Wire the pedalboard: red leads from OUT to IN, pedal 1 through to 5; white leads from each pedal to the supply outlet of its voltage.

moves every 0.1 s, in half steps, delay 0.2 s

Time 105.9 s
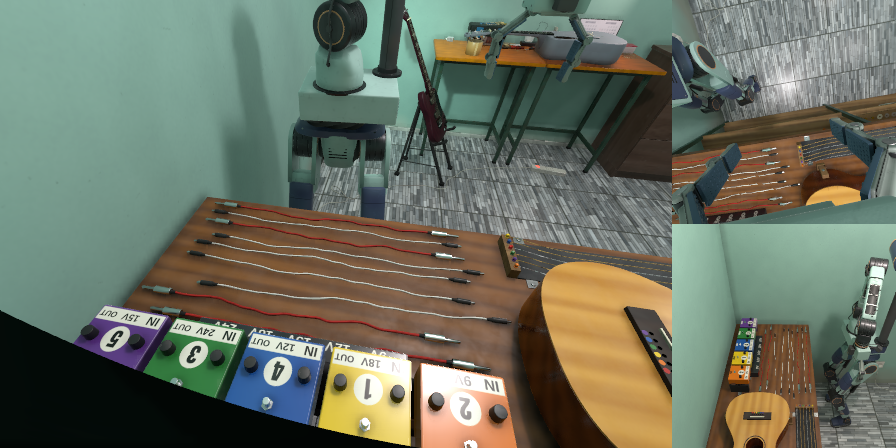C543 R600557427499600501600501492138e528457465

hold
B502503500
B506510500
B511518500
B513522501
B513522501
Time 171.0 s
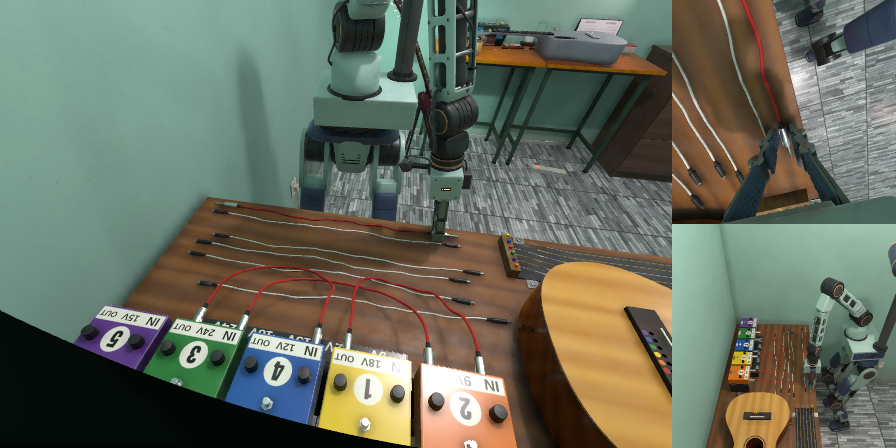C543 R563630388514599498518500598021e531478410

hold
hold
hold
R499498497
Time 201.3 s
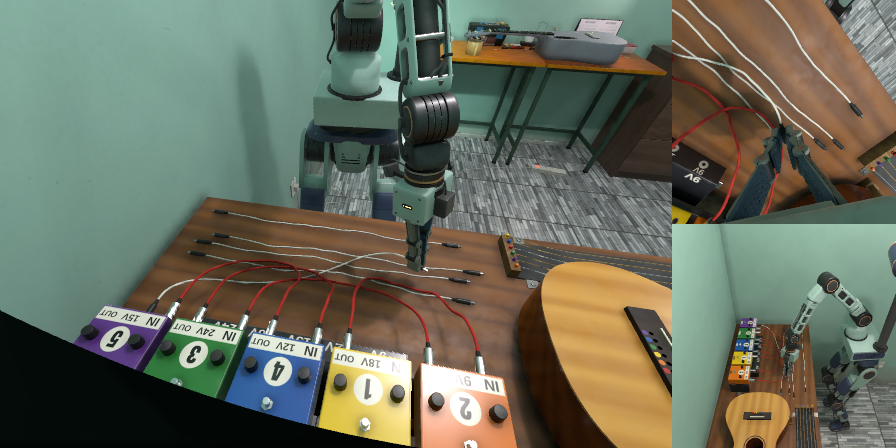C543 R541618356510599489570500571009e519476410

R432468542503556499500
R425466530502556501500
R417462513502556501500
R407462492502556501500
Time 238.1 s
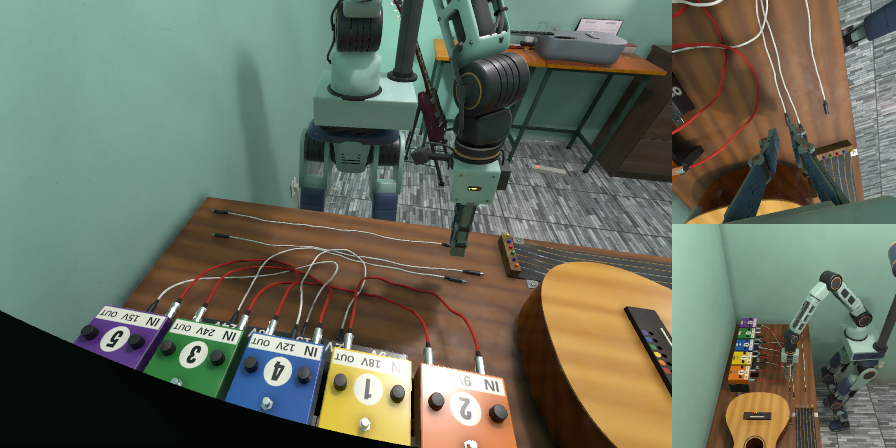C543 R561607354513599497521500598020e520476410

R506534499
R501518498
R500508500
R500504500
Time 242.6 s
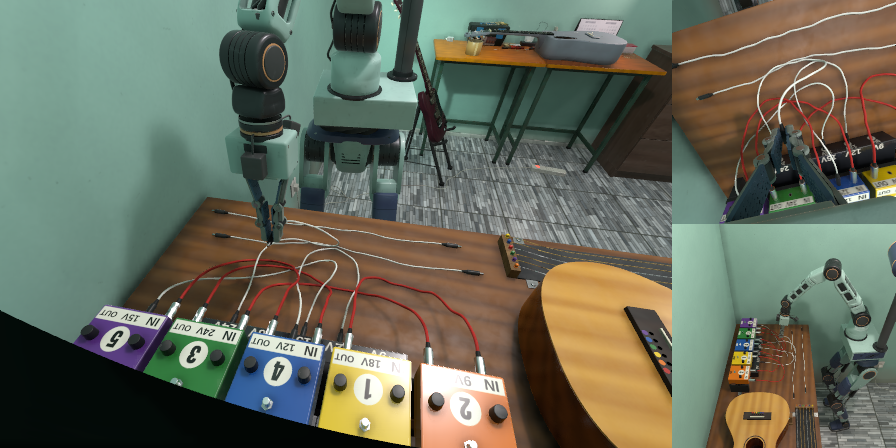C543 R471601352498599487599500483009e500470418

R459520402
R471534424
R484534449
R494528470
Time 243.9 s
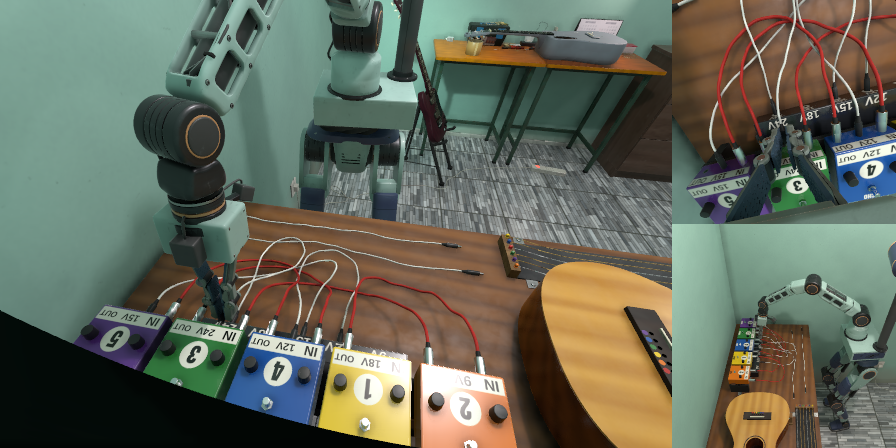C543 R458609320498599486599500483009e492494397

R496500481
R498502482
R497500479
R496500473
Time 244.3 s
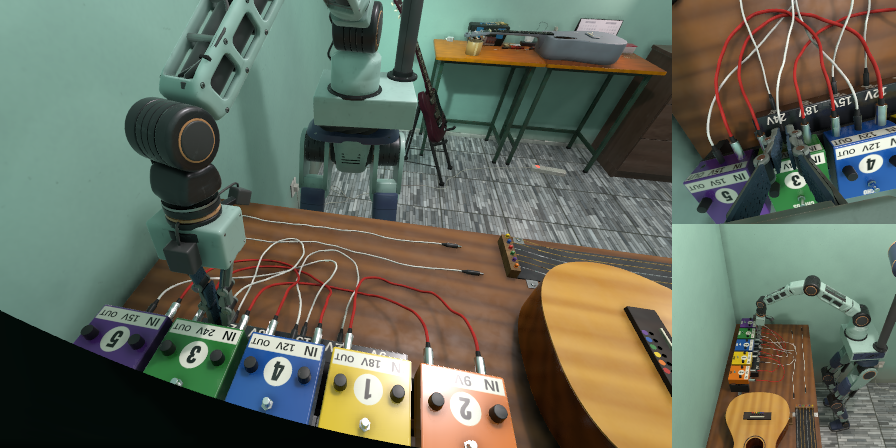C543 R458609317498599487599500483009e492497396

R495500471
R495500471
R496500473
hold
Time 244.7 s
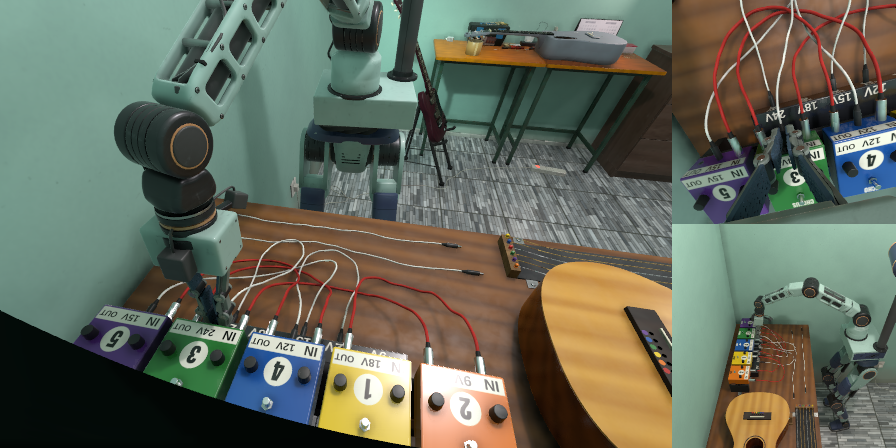C543 R457609315498599489599500483009e491500394

hold
R499502490
R501502503
R501502506
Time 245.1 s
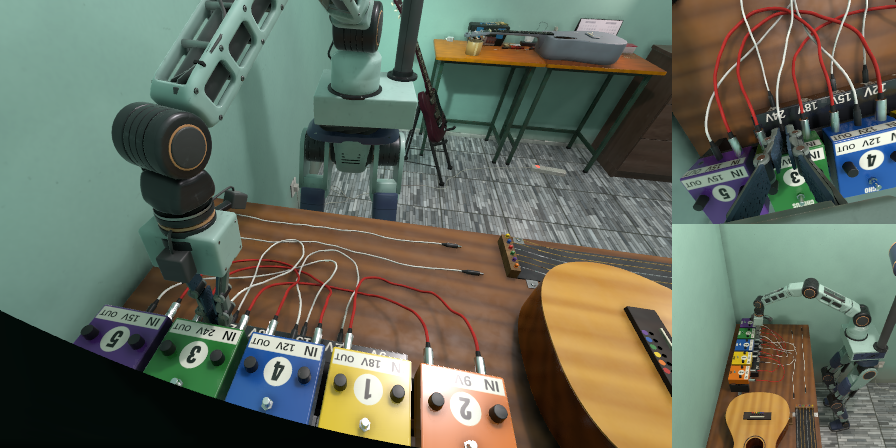C543 R457609315498599489599500483009e491501394

R501500506500500500510
R502500504500500500508
hold
R500500500500500500500
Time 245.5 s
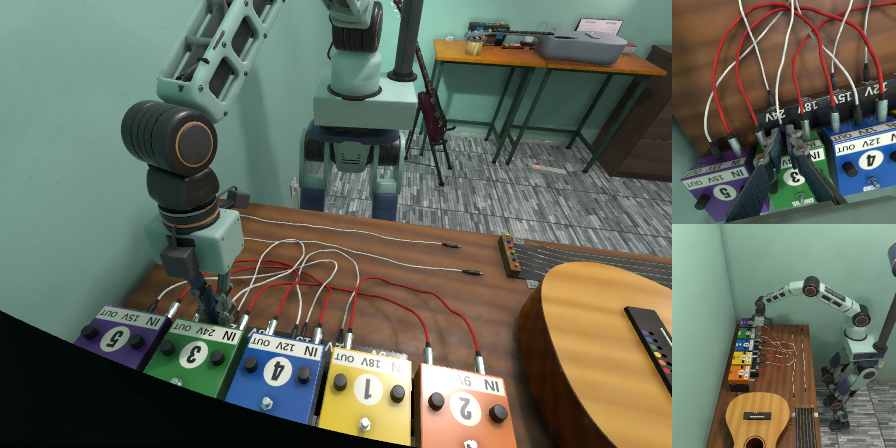C543 R457609315498599486599500483012e491498395

R500498500
R499478504
R501456510500502500500
R496446528500514500500
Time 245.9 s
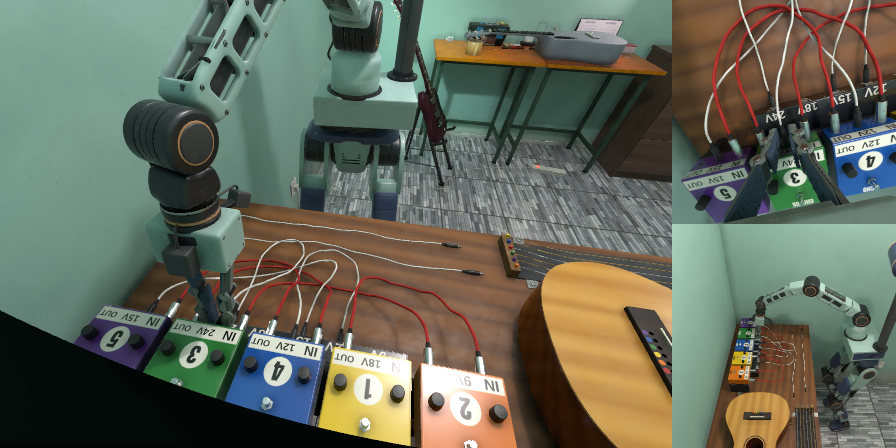C543 R458608316498599486598500483017e491497395

R491450547500528500500
R487470563500540500500
R482492574501550498500e528460526
R480502578501554498500
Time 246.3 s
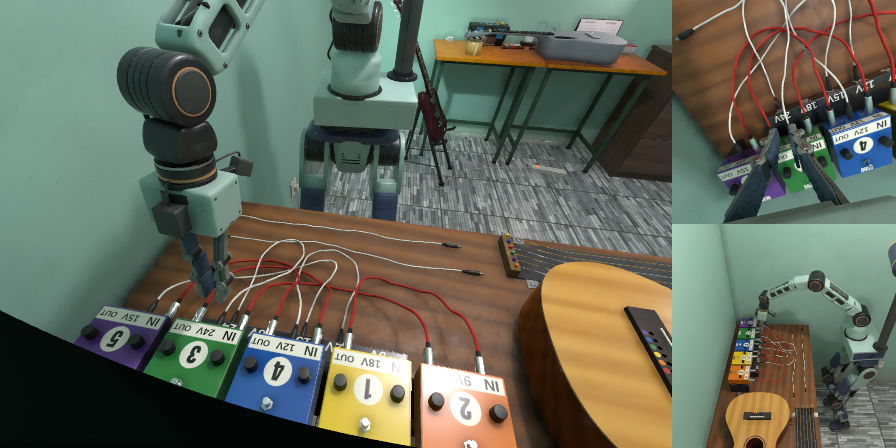C543 R456597323495599486595500468017e494488401

R480502578500554500500
R481502581500554500500
R482502579503554499503
R481504581503554499500
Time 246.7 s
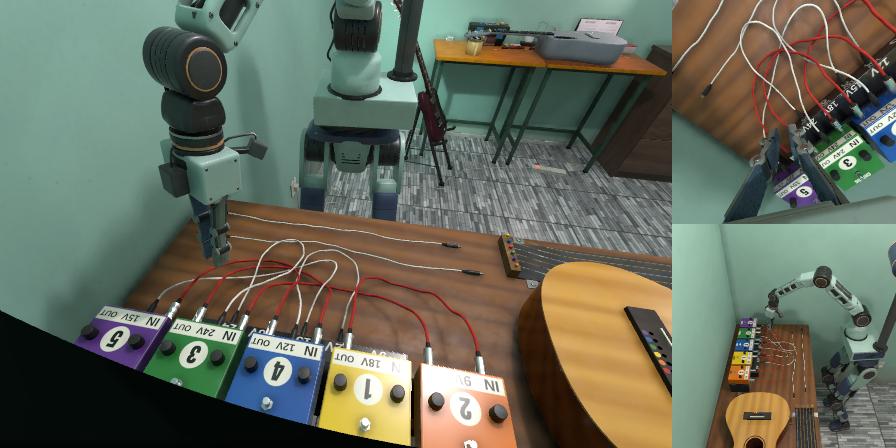C543 R452598341491599489575499433017e500480407

R480504578500552500500
R480502578500554500500
R480504578503554499500
R479510579503554499500
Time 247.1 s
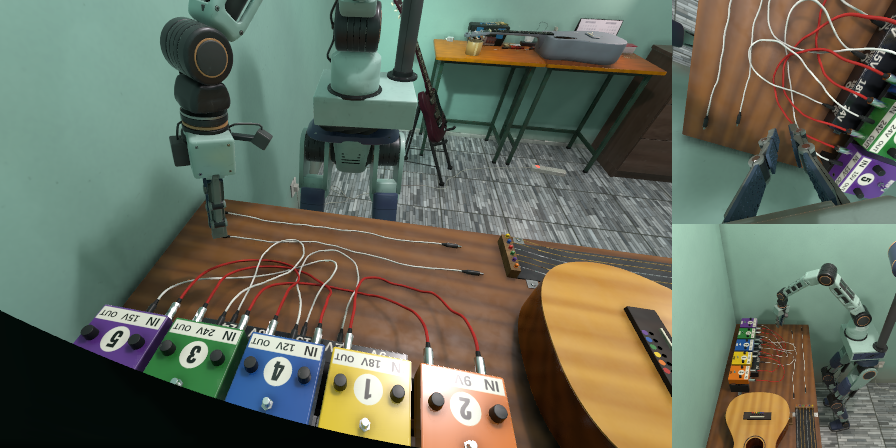C543 R448598358487599493541499409020e503474412

R479520579500552500500
R478542574500550500500
R477562561501540498500
R478576541503526499500
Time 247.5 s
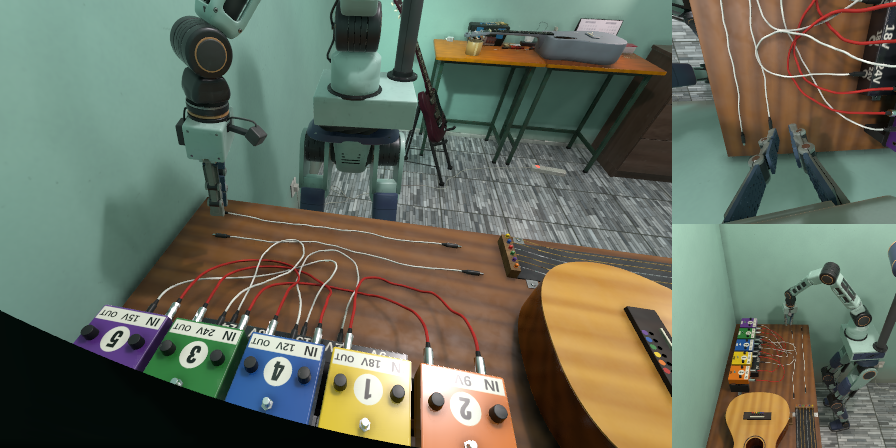C543 R443602376486599499502499400020e505472414

R483576522502514501500
R491554506
R496532502
R498518499
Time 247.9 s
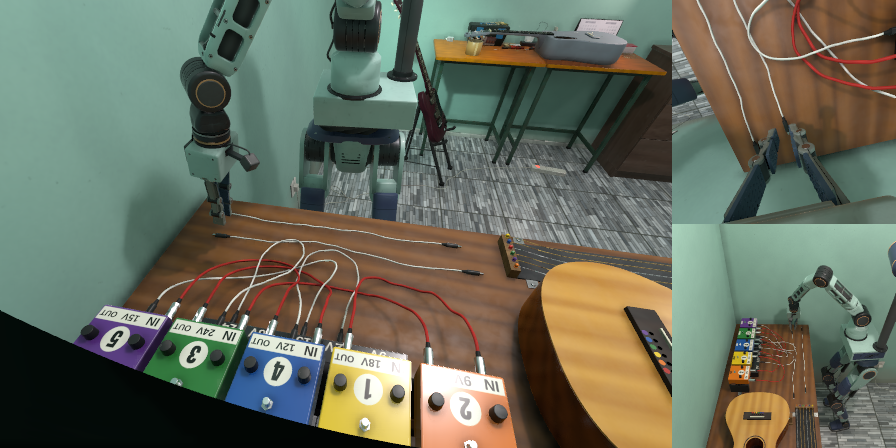C543 R439617383486599503484501401020e499479408

R498510499
hold
hold
hold
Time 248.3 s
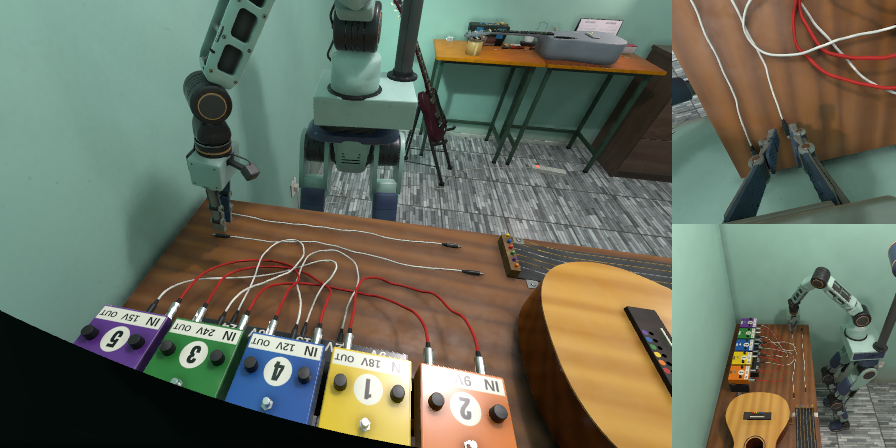C543 R438621383486599503484500401020e497482405

R496514499500498500500
R491528499500494500497
R488536500500494500500
R488534500498496499500
R493528500
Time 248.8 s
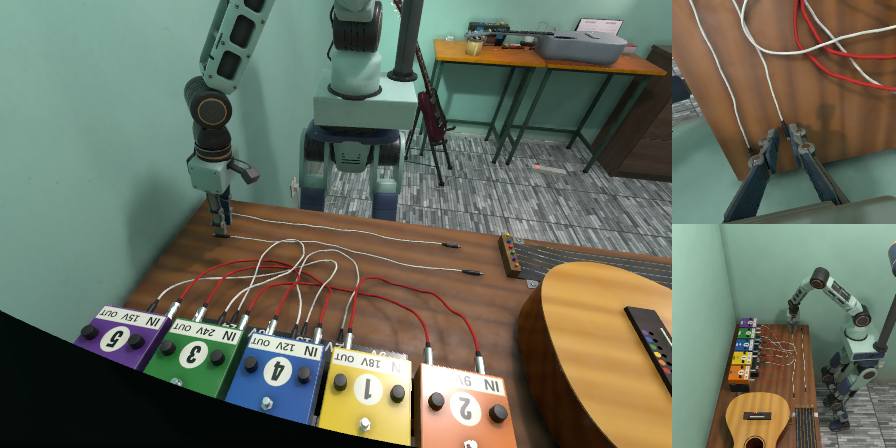C543 R438624383486599502486500401019e494484404

R496520499500498500500
R497512501
R500506500500500500483
R500504500
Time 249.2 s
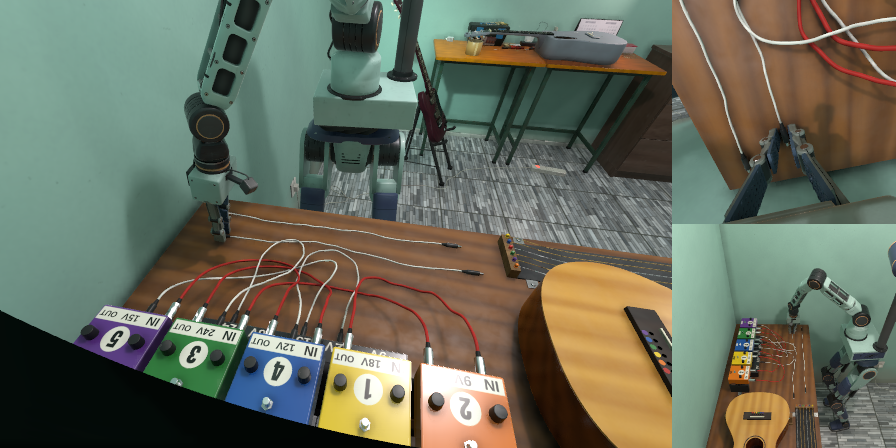C543 R436630383486599502488500401017e490488403

hold
hold
hold
hold
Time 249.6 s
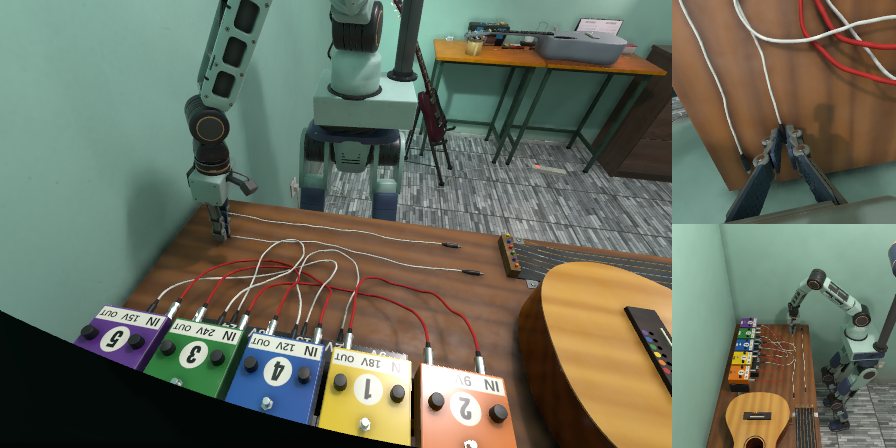C543 R436631383487599502488500401010e489488402

R499498497499498502500
R503476495499494502500
R506450494500486500500
R508434491500470500500
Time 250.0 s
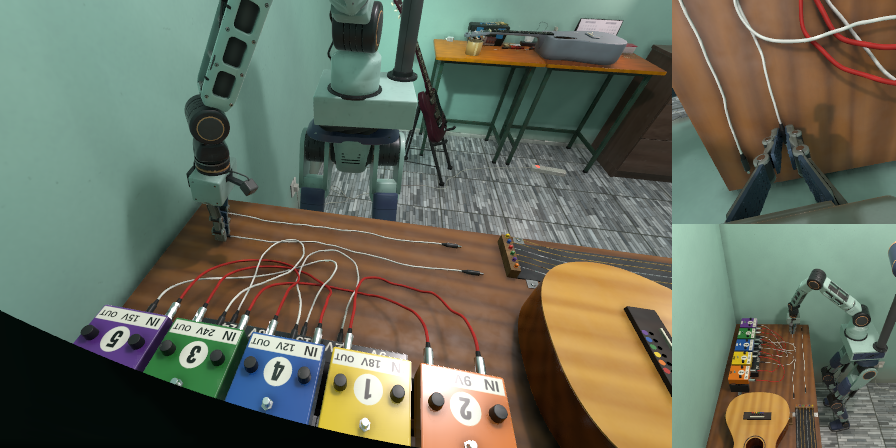C543 R436631383486599502489500401009e489488402

R507430486501452498500
R508434481503444499500
R511438476502442501500
R523444469500442500500
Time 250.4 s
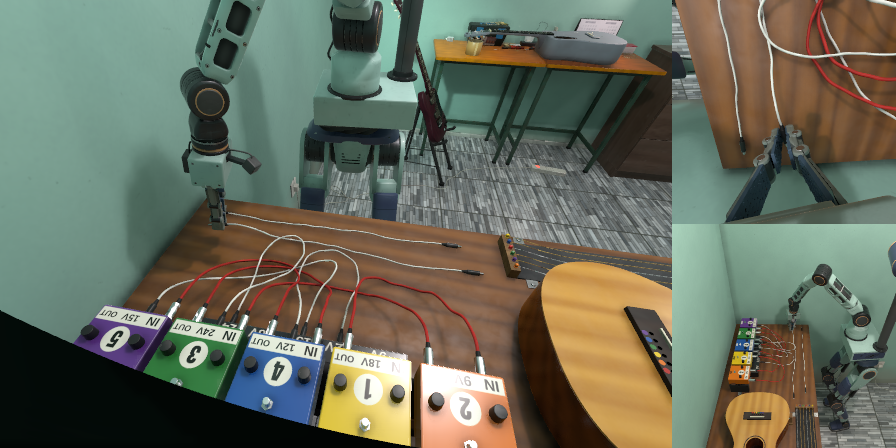C543 R437618381486599498512500401009e493479410

R534448463501444498500
R560458446500448500500
R583474432500454500500
R598488423500462500500
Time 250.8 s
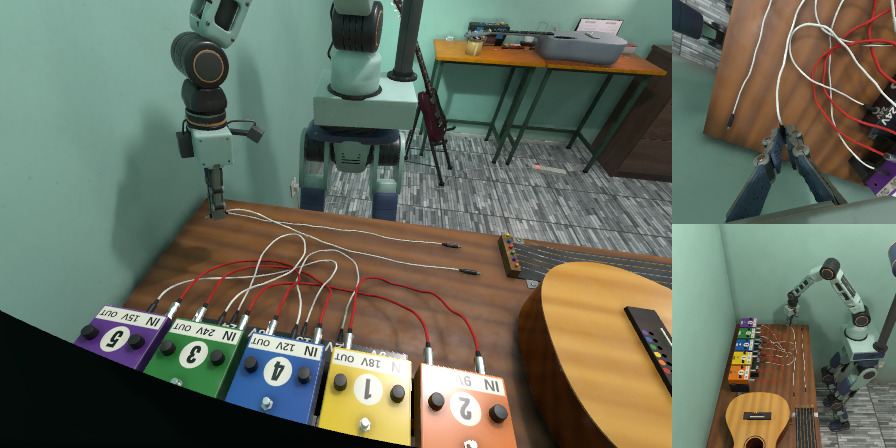C543 R442605374488599493553500415009e494471419

R603498424500470500500
R602502425500474500500
R603500424498474499500
R603502427499474497500
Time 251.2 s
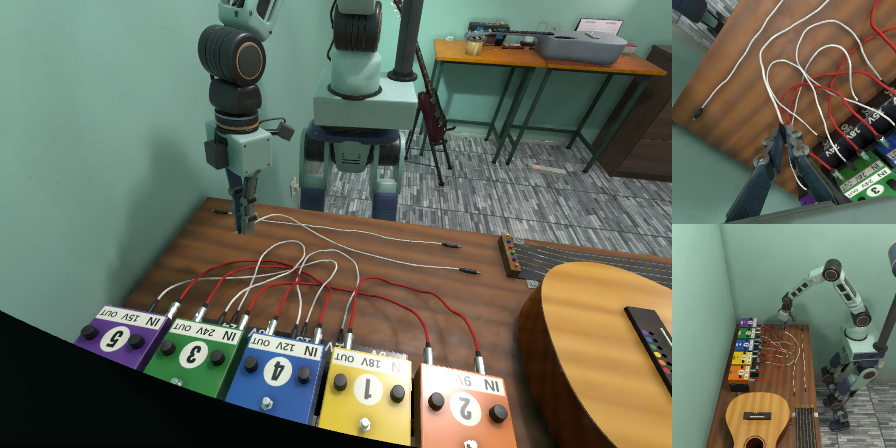C543 R462601359490599490576501435009e503470418

R603500427498474499500
R602500425500474500500
R602500425500474500500
R603502427498474499500
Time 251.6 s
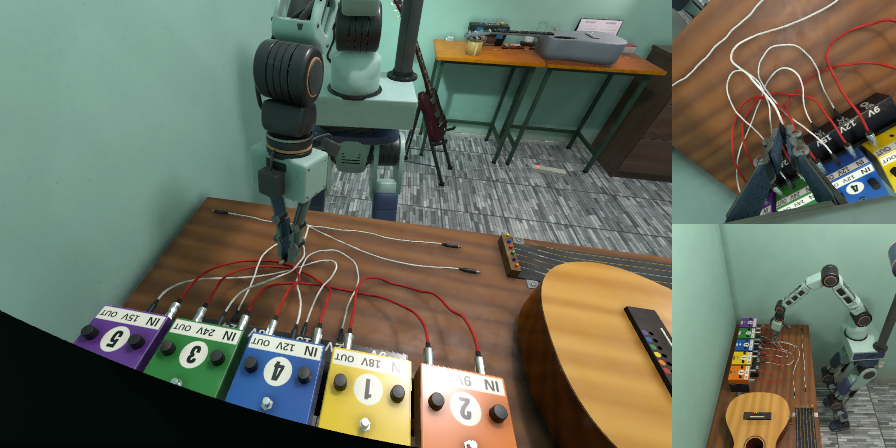C543 R485601342493599488587500452009e511473412

R600502427498472499500
R598504428498474499500
R590514432498476499500
R561536454498484499500
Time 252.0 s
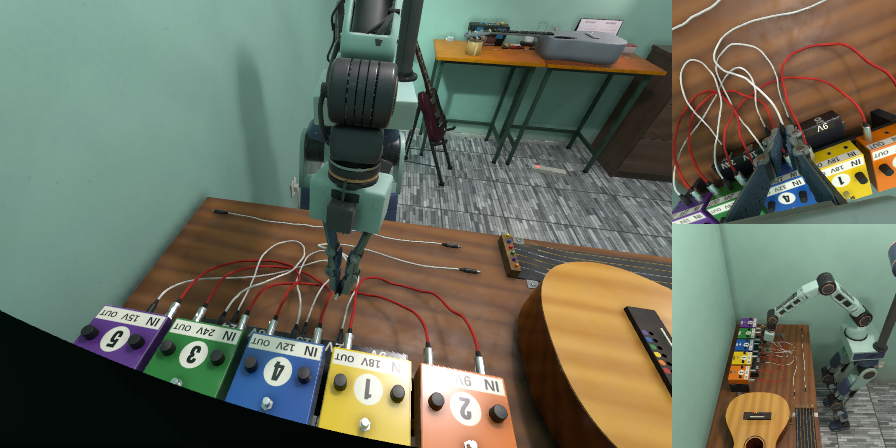C543 R507602326495599487596501471009e519480405

R526556479
R506562502498498499500e509528482
R503560517
R503560521
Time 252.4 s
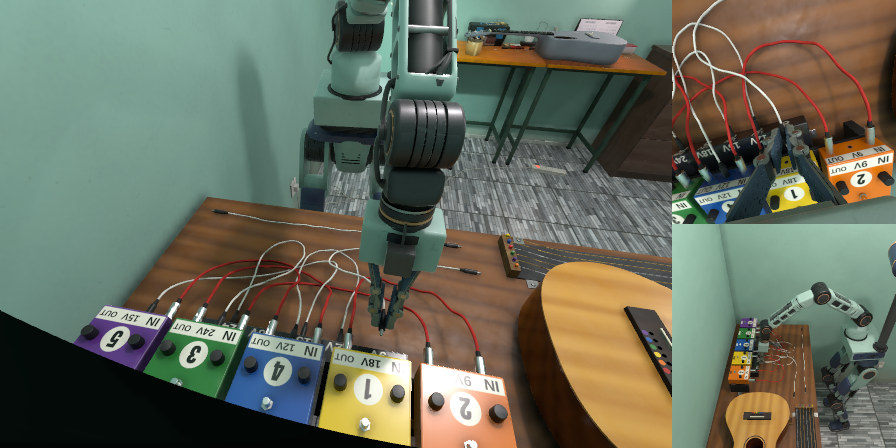C543 R521609316497599487598500482009e524490398

R501554513
R500548507
R499536502
R500522500
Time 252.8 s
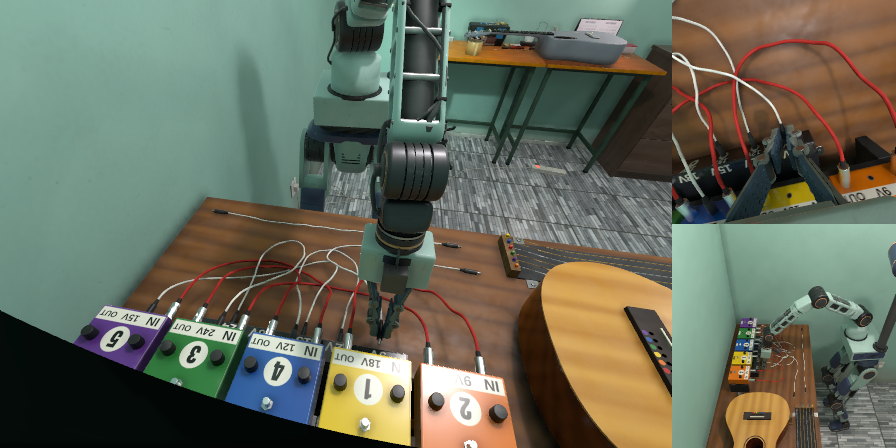C543 R522622319497599487598500483009e525495395

R500510500
R500504500
hold
hold
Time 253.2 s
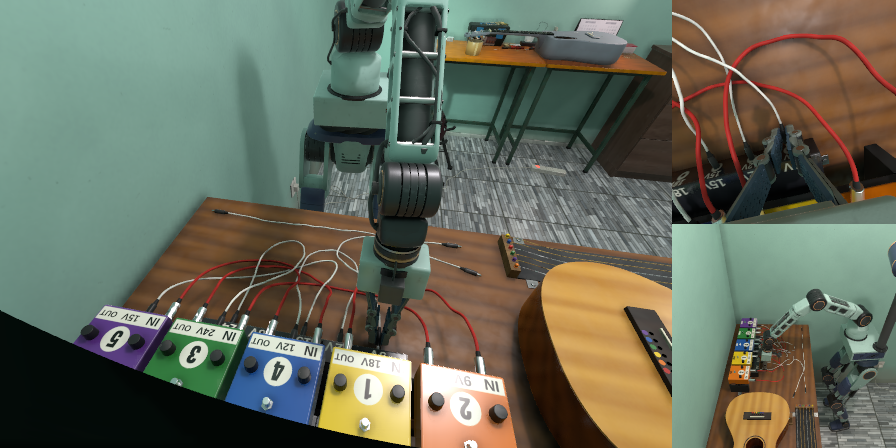C543 R522627319498599487598500482009e525498393

hold
hold
R497498493
R497496486
R497498483
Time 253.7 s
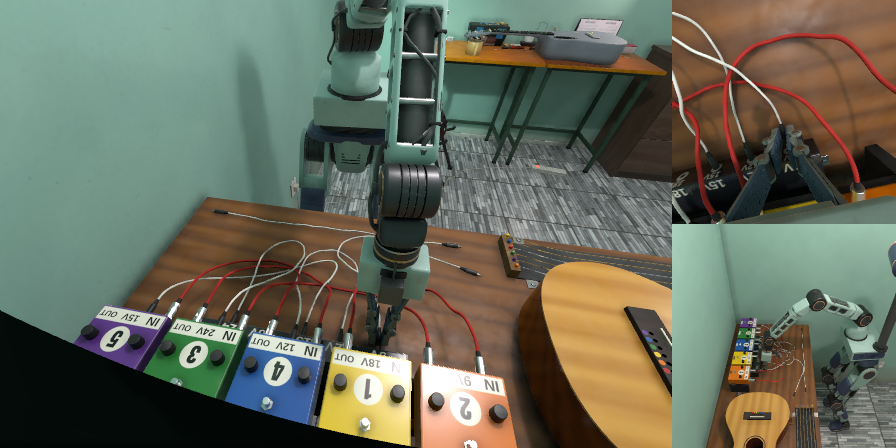C543 R522627319498599487598500482009e525498393

R498500482
R497500479
R496498476
R495498475
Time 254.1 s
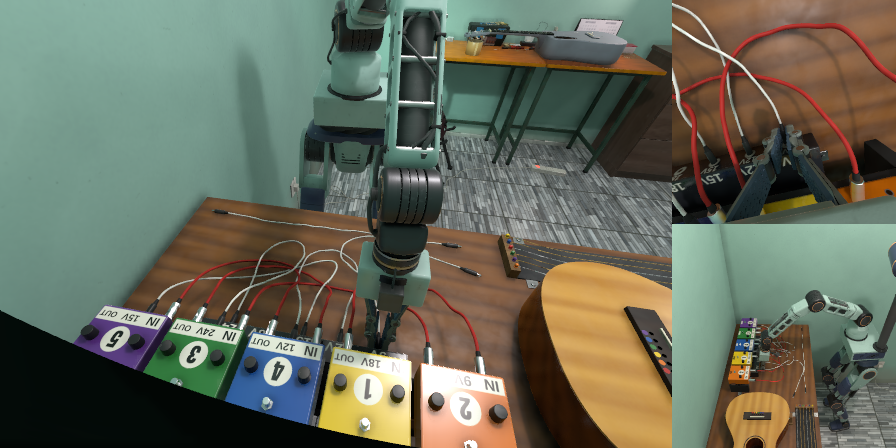C543 R521627316498599488598500482009e525500392

R495498475
R496498473
hold
hold
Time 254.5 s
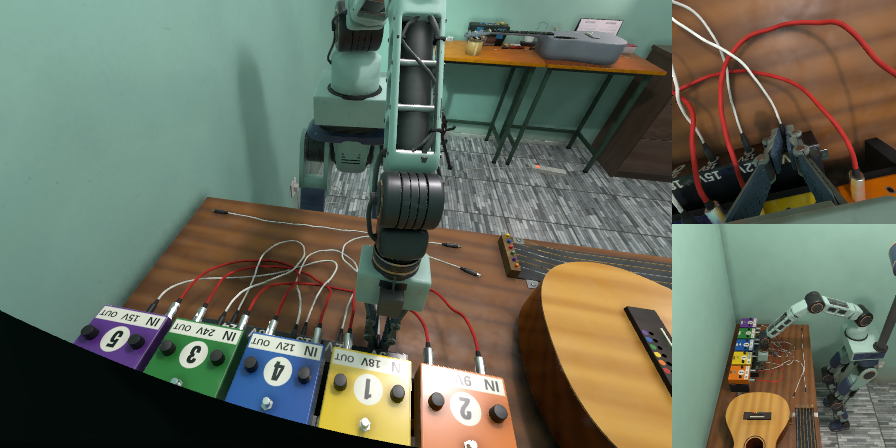C543 R521627315498599489598500483009e524502391

R498500489
R501500503
R501500506
R501500506497500501510
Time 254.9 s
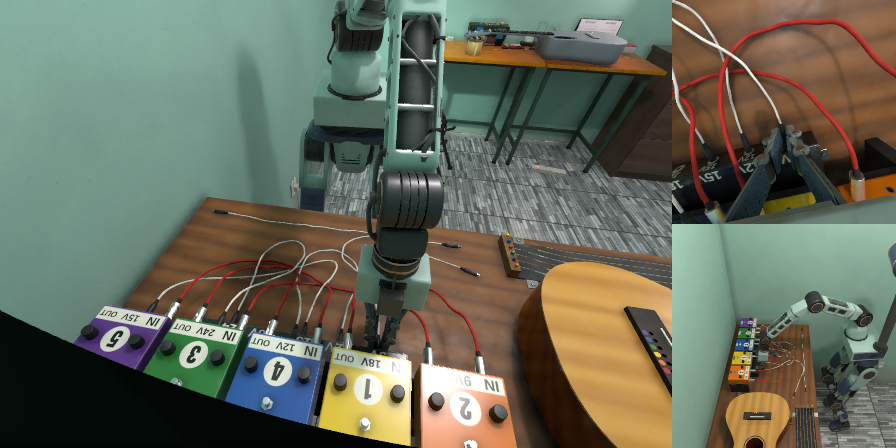C543 R521627315498599488598500482009e524502391

R501500503500500500508
hold
hold
R501496503
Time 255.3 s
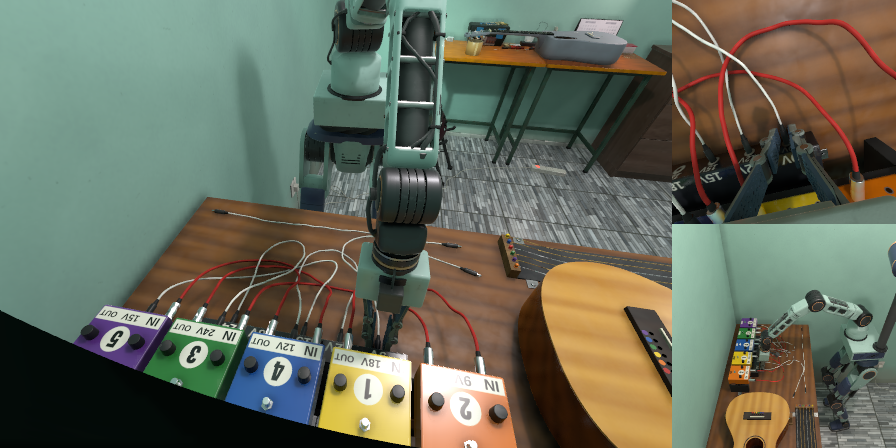C543 R521627316498599486598500482017e525500392

R501474506
R503450507
R502430508
R502416511
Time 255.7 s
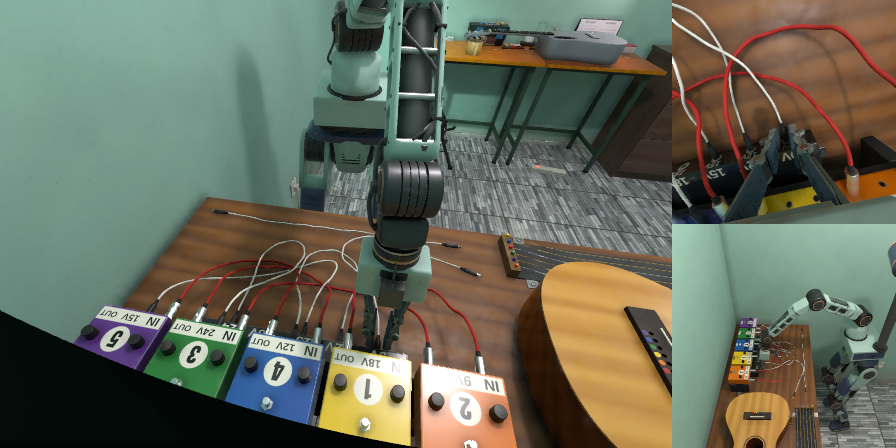C543 R521623317498599486598500483017e525498393

R502412516
R506412516500496500500
R525434528502478501500
R546462542502458501500
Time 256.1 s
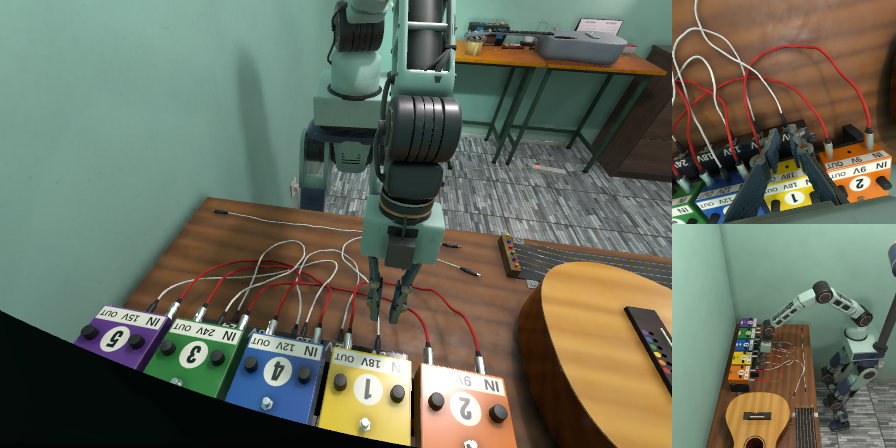C543 R522605319498599486599500483017e525487400

R559484548502448501500
R561498549500444500500
R564504552500442500500
R564502549502442501500
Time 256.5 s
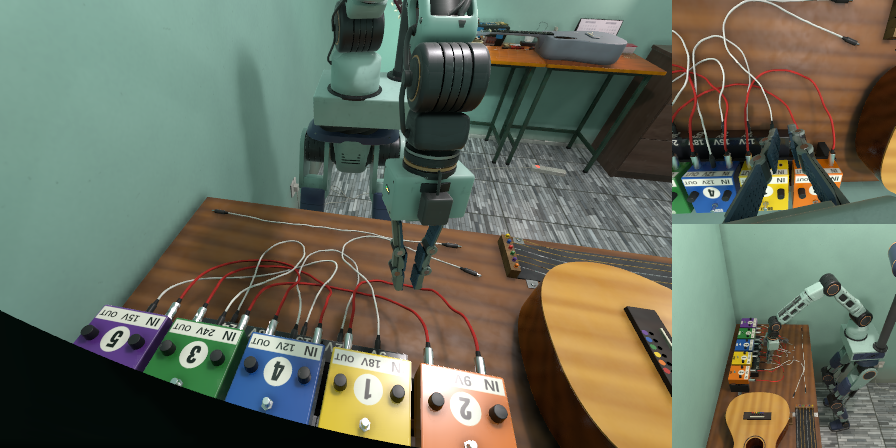C543 R532597329502599486599500515017e524478409

R564502549503442499500
R564504552503442499503
R561504552500442500500
R564504552500442500504
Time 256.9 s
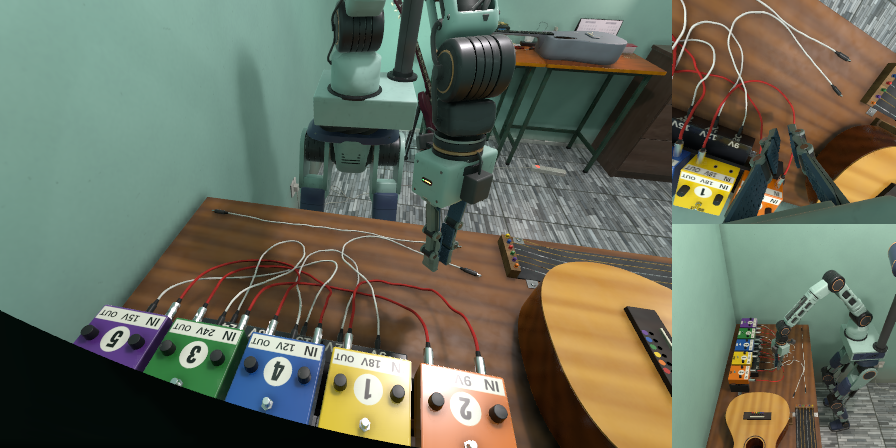C543 R546598340508599488583500556017e523473413

R564506552503442499500
R565514550503442499500
R566534548500444500500
R566554546500448500500
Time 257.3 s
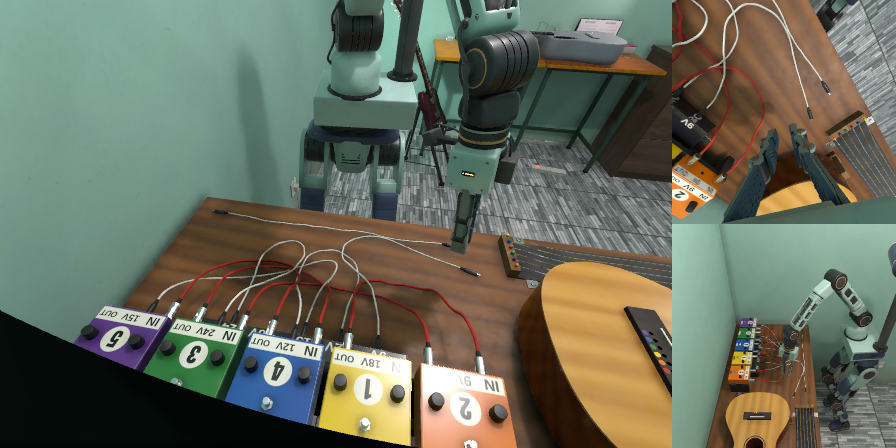C543 R560599351512599493550500586021e523472416

R550572530500464500500
R531580515501480498500
R517566507501492498500
R509542501
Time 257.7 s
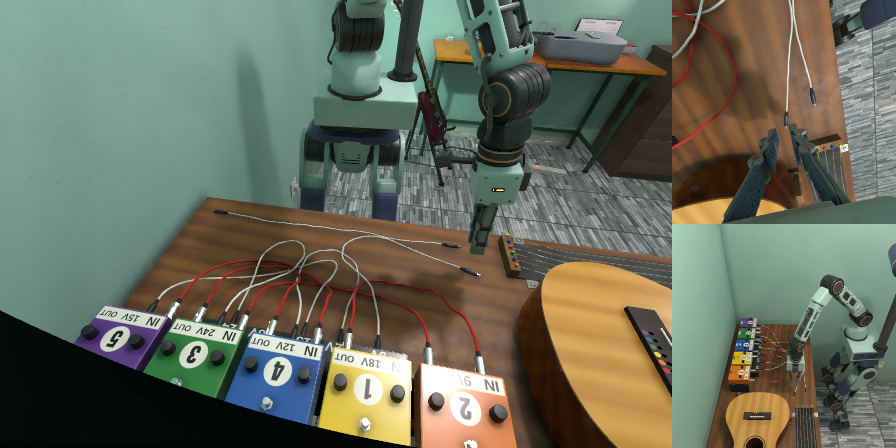C543 R572612360513599497519500598021e527476411

R504520498
R501510498
hold
R500500500
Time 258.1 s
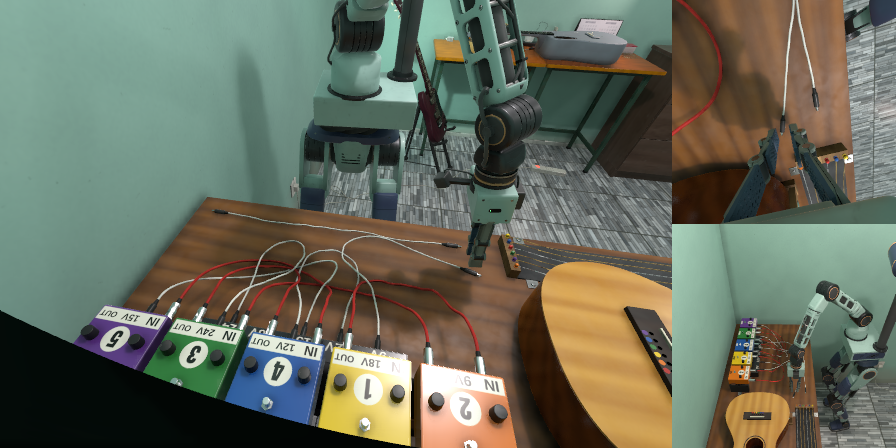C543 R573620360514599498517500598021e530483405

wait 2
R500506500500506500500
R500510500500516500500
R500518500500526500500
R502522501500530500497
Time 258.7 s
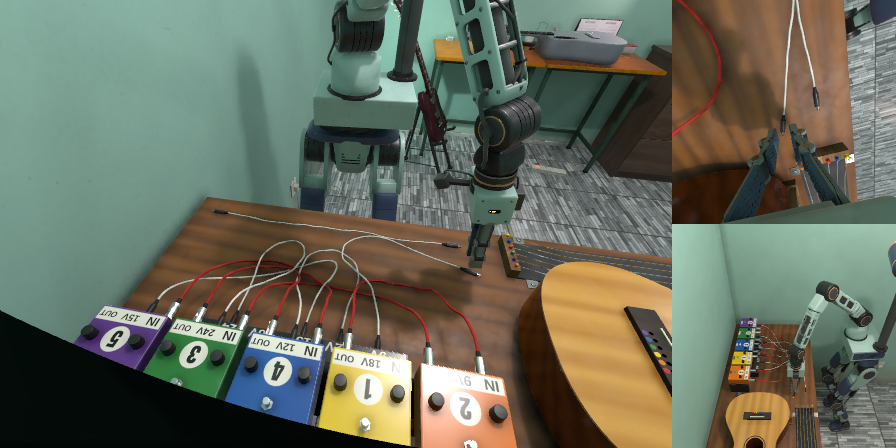C543 R574621360514599497519500598021e530483405

R502526501500530500500
R502528501500528500500
R502526501500518500500
R501522498500510500500
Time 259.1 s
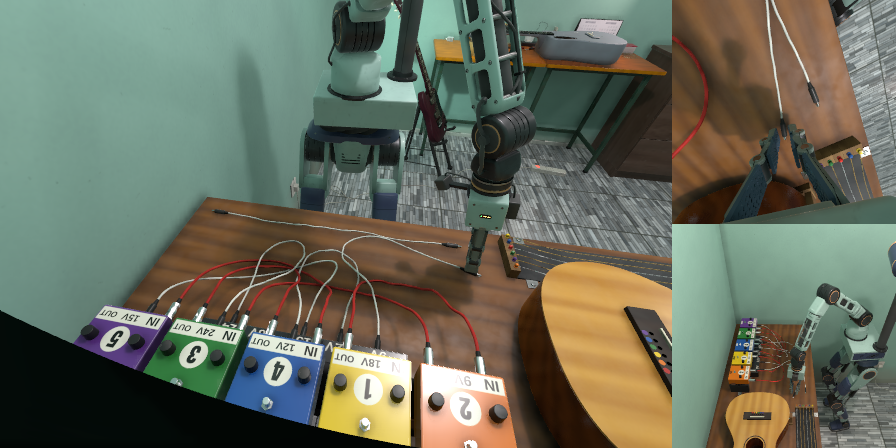C543 R574626360513599495540500592018e535485405

R501516498
R501508498500500500482
hold
R501504498
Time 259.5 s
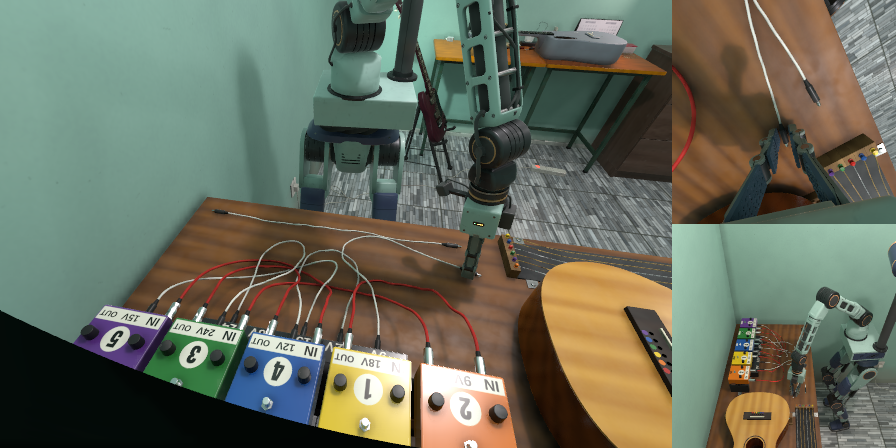C543 R574630360512599494548500588018e538487403

hold
hold
hold
R498500499
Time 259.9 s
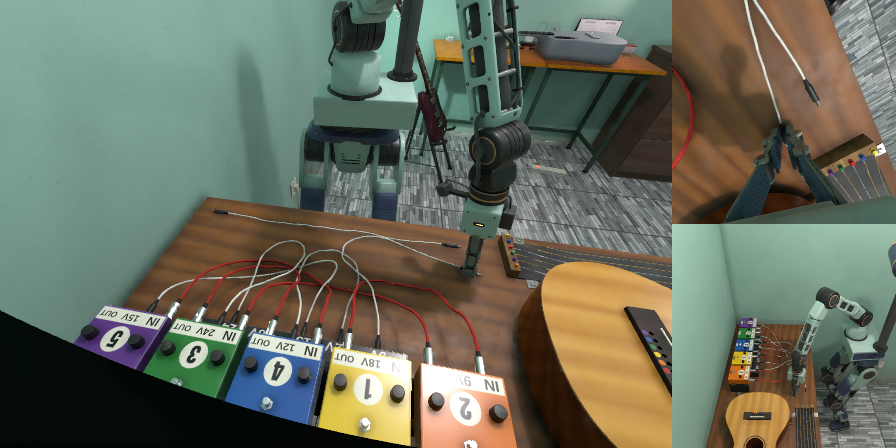C543 R574630360512599494548499588009e538488403

R496478499500504500500
R492452497500510500500
R489432491500528500500
R488424482500544500500
